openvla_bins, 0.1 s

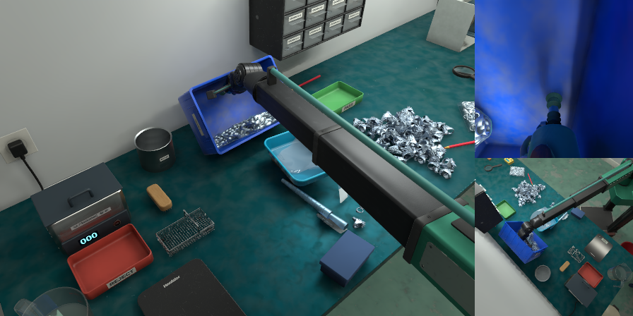R -51 -216 1227, -43 9 90, -61 -76 -22, 0. Camera 798, -4 -73 -68

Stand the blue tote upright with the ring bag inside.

126 128 131 124 131 125 0
